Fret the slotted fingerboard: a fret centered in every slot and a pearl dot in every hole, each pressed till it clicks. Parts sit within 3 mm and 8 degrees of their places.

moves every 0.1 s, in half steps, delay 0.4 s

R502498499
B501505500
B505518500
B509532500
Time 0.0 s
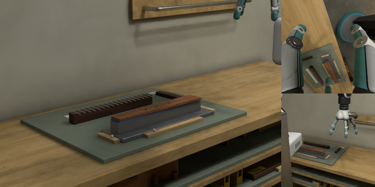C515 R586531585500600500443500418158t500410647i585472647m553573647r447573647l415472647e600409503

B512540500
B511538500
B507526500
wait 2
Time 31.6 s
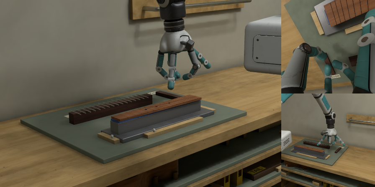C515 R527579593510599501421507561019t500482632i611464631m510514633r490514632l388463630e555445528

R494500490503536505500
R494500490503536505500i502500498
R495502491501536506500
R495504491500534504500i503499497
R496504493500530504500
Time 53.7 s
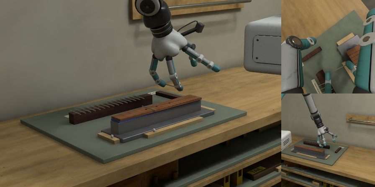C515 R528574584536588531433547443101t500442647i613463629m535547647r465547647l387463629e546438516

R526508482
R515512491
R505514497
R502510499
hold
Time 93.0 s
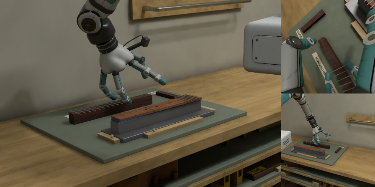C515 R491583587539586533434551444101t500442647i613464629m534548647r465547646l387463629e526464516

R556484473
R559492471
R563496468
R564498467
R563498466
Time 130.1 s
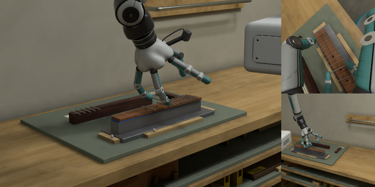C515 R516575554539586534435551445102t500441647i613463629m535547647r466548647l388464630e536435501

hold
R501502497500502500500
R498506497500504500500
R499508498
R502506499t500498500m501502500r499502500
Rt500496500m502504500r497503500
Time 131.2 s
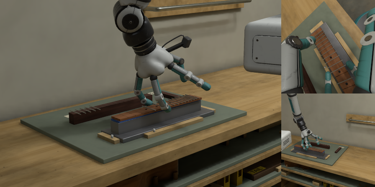C515 R516579554540586533434552446106t500439647i613463629m536549647r464549647l388464630e534438503

R503486501
R500482500
R489482505
R474484511502500499500
R459486518
R448488522501498497500
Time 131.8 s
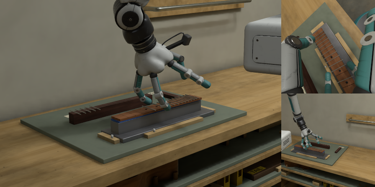C515 R516577554540586533434552446109t500438647i613463629m537551647r463550647l388464630e535437502

R437490527502498496500
R431494528
R427496531502500499500
R426498532503500498500
R427498531503500498500
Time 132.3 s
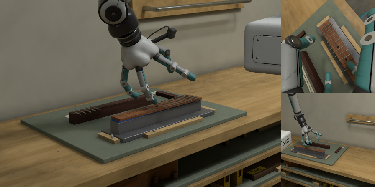C515 R506573558541585534435553446109t500438647i613463629m537551647r463550647l388464630e533439502

R429500530503498498500
R435506528
R445514525502498499500
R456524520
R466530514502500499500
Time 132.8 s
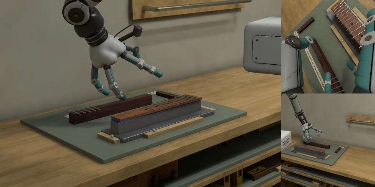C515 R485573566543583536436556447109t500438647i613463629m537551647r463550647l388464630e524451504

R484528508
R498520504
R504510502
hold
hold
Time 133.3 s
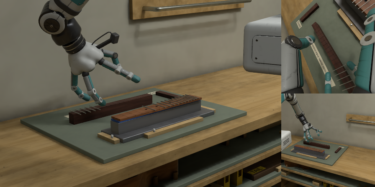C515 R472578571545581537438558447109t500438647i613463629m537551647r463550647l388464630e517468506

hold
R503500501
R503504501
R503506501
R503506501t500501500m500499500r501499500
R504506500498500504500t500503500m499498500r502498500l499500499
R504504500495500508500t500509499i497501503m496493499r505494499l501500501
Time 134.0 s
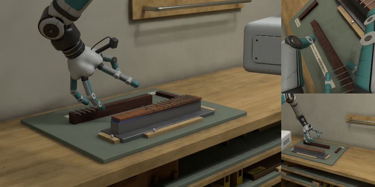C515 R472581572545581537438558448109t500438647i613463629m537551647r463550647l388464630e516472506

R503502501492500510500t500502500i500501500m499498500r501498500l499500499
R503504501492500510500t500503500m498497500r502497500
R504506500494500506500t500498500i501500499m500501500r500501500
R503506501i503499497l498499498
Rr500501500l497499497
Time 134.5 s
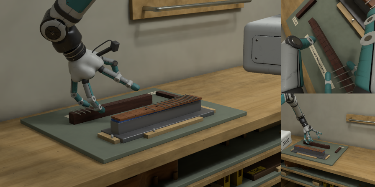C515 R472583572543583536437556447107t500439647i613463629m536550647r464549647l388464630e517472507

hold
R504496500l499499498
R504494500
R503488501l498499498
R504484500
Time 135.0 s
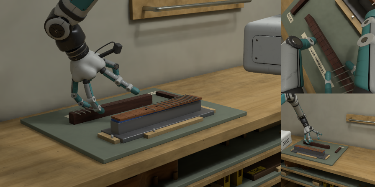C515 R471585572539586532434551444101t500442647i611464631m534548647r466547646l388464630e518471508

R513472494
R526460489l499500499
R537458484
R546466479
R554476476
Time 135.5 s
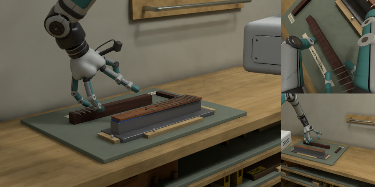C515 R472584572539586532434551445101t500442647i611464631m534548647r466547647l390464631e518469507

R559484473498500501500
R562492471
R566496469
R566498469
R566498469
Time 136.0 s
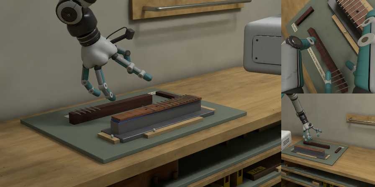C515 R481575567538586533434550444101t500442647i611464631m534548647r466547647l388463630e523454505

R564498470
R560500472
R555502475
R549504480
R539504483
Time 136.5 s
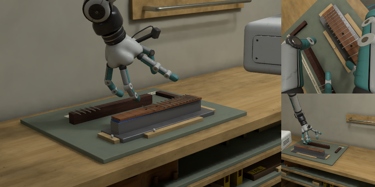C515 R498574559538587532434550444101t500442647i611464631m534548647r466547647l388463630e530442502

R531506486
R516512492
R508516498
hold
R503502501
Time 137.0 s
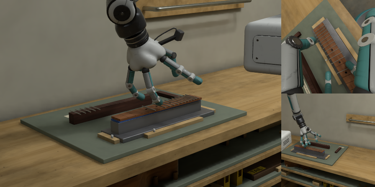C515 R512575553538587532434550444101t500442647i611464631m534548647r466547647l388463630e535435500

hold
hold
R502492499
R498488501t500498500m501501500r499501500
R488484507502500499500t500495500m503503500r497504500
R475484513
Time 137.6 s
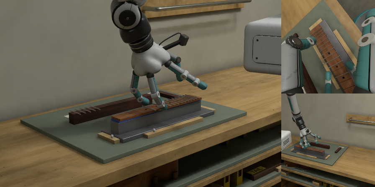C515 R514577552538587532434550444101t500442647i611464631m534548647r466547647l388463630e534436501

R462486519502500499500t500497500
R452490525502500496500r499501500
R442492531
R436494533503500498500
R432496535503500498500
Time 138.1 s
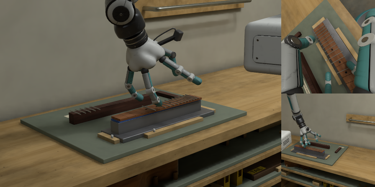C515 R509574553539586533434551445109t500437647i611464631m537550647r464550647l388463630e534436500

R429498534503500498500
R430498536503498498500
R434500534503498498500
R442506531503500498500
R448514527503500498500
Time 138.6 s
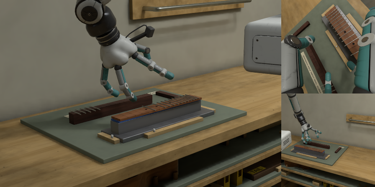C515 R492573562542584535436554446110t500437647i612464631m537550647r463551647l388463630e527445502

R457524522503500498500
R470530516
R485528509
R498520504
R503510501
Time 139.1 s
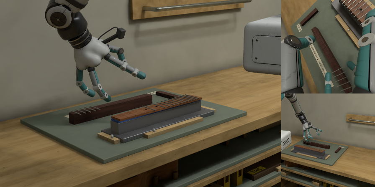C515 R475575570544582537437557447110t500437647i612464631m537550647r463551647l388463630e519461505

hold
hold
hold
R503500501
R503504501
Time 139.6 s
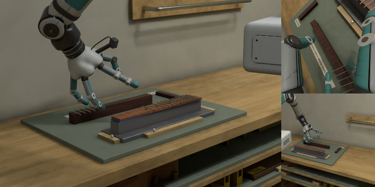C515 R472581572544581537438558448110t500437647i612464631m537550647r463551647l388463630e516471506

R503506501
R503506501t500502500i501499499m499499500r501498500
R503504501498500504500t500504500m498497500r502497500
R504504500494500506500t500501500m499499500r501499500
R504504500492500510500t500503500m498497500r502497500
R503504501492500510500t500509500i499500500m495493500r505493500l502501502
R503504501494500506500t500501500i501500499m499499500r501499500l499500499
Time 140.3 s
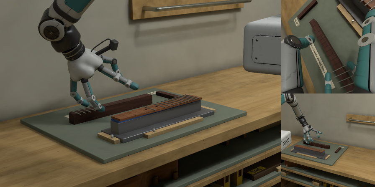C515 R472583572544582537437558448109t500437647i611464631m537550647r463551647l388463630e516472506

R503506501t500504500i501500499m497497500r502497500l500500499
Rt500497500m500502500r499502500l499500499
Rm500502500
R504496500
R504494500
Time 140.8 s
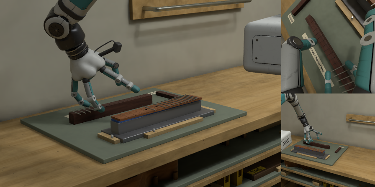C515 R471584572539586533434551445097t500444647i611464630m534546647r466546647l388464630e518470508

R503490501
R503486501
hold
hold
hold
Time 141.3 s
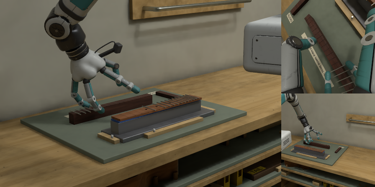C515 R472585572539586532434550444101t500442647i613463629m535547647r465547647l387464629e518470508

hold
R514478496
R526460489
R539458483
R546468479
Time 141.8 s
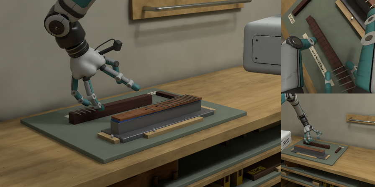C515 R472583572539586532434550444101t500442647i613463629m535548647r465547647l387464629e518469507

R552476478
R557484474
R564492470
R566496469
R566498469
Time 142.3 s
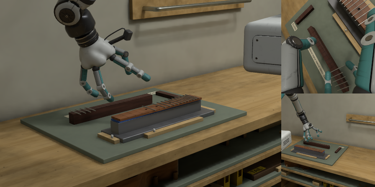C515 R480575568538586533434550444101t500442647i613463629m535548647r465547647l387464629e522457506

R566498469
R564498470
R560500472
R555502475
R550502479
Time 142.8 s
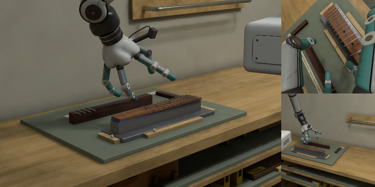C515 R496574560538586533434550444101t500442647i613463629m535548647r465547647l387464629e528444503

R539504483
R529506487
R516512492
R508516498
hold
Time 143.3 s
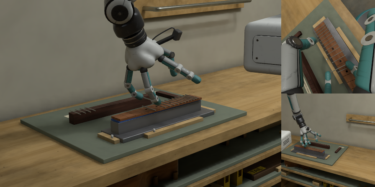C515 R511574553538586533434550444101t500442647i613463629m535548647r465547647l387464629e534436500

R503502501
hold
hold
R499502498
R497506495
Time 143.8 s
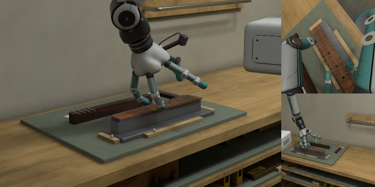C515 R514577551539586532434550445101t500442647i613463629m535548647r465547647l387464629e534436501

R498506497
R502504499t500498500m501501500r499501500
R503502501t500495500m503503500r498504500
hold
Rm502503500
hold
Rm500501500
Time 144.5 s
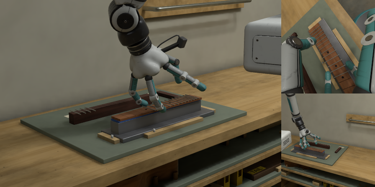C515 R513579551539586532434551444101t500442647i613463629m535548647r465547647l387464629e533438501

hold
R503496501
R503492501
R503486501
R500482500
R489482505
R474482511502500499500
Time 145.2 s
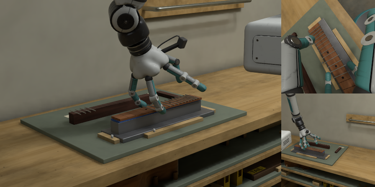C515 R513579551539586532434550444109t500437647i613463629m537551647r463551647l387464629e533438501

R459486518
R448488522502500496500
R439492526502500496500
R431494528503500498500
R428496532503500498500
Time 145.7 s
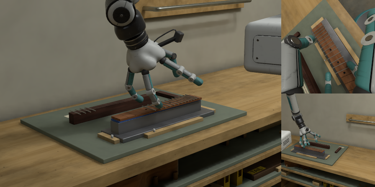C515 R511575552539586533434551445110t500437647i613463629m537551647r463551647l387464629e533436500

R427496533503498498500
R427498531503498498500
R429500530503500498500
R437506527503500498500
R445514525
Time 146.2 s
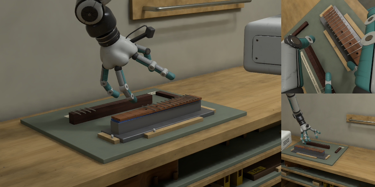C515 R494573558541584534435554446110t500437647i613463629m537551647r463551647l387464629e526446501

R456524520502500499500
R467530515
R485528509502498499500
R498520504
R503510501
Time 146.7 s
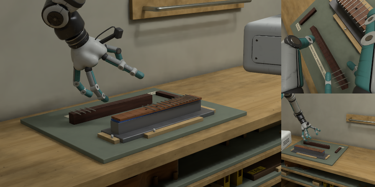C515 R475574566544582537437557447110t500437647i613463629m537551647r463551647l387464629e518462503

hold
hold
R503502501
R503506501
R503506501
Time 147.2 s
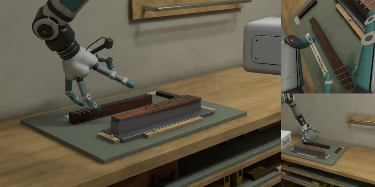C515 R469581569545581538438558447110t500437647i613463629m537551647r463551647l387464629e515473504

R504506500499500503500t500502500m499499500r501499500
R504506500496500505500t500503500i499500501m498498500r501498500
R504504500493500507500t500509500i496501504m495493500r505493500l504501503
R504504502492500510500t500502500i499500500m499498500r501498500l500499500
R504504502493500511500t500504500m497496500r503496500l500499500
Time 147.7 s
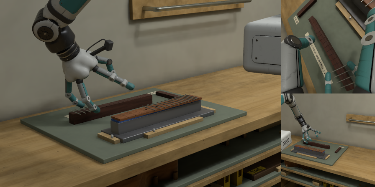C515 R468582569544581538438558447110t500437647i613463629m537551647r463551647l387464629e515474504

R504504502495500508500t500499500i502500498m500501500r500501500l498499498
R503504501t500499500i502499498
Ri502499498m500501500r500501500
Ri503499497
Ri504499496
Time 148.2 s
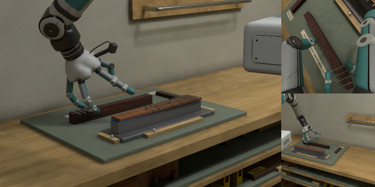C515 R468584569538587533434550444099t500443647i609464633m534547647r466547647l388463629e516471506

R504494500i504499496
R504490500
R503486501
R503490501
hold
Rm499500500
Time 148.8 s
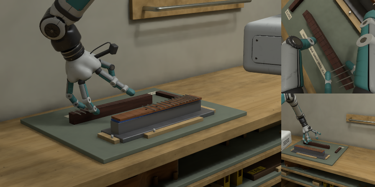C515 R468585569538587532434550444101t500442647i609464632m535547647r466547647l387463629e517471506

hold
R504494500
R513478494
R522462486r501500500
R534460479
R542468477m499499500
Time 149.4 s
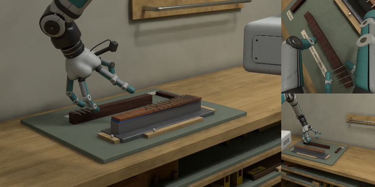C515 R469583569538587532434550444101t500442647i609464632m534547647r466547647l387463629e517470506

R549476472
R554484469
R556490465
R558496464r501499500
R561498465
